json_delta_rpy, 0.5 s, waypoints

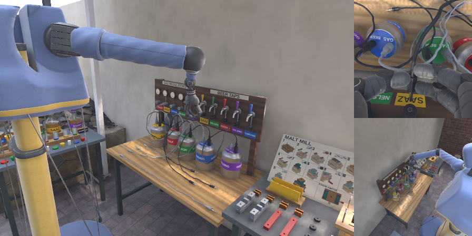R 856 -262 358, 19 0 -98, -10 99 -2, 5, tips 0 -16 159, 15 10 160, -15 14 160. Base. Camera -210 -1355 845, 61 73 -31, 77 -63 2

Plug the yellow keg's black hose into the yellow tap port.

{"arm": {"position": {"x": 21.3, "y": 2.3, "z": -0.7}, "rotation": {"roll": 0.3, "pitch": -0.4, "yaw": 0.5}, "grip": 0.00, "thumb": {"thumb_x": 0.0, "thumb_y": 22.8, "thumb_z": -16.4}, "index": {"index_x": 0.0, "index_y": -18.7, "index_z": -11.9}, "middle": {"middle_x": 0.0, "middle_y": -20.8, "middle_z": -12.2}}}
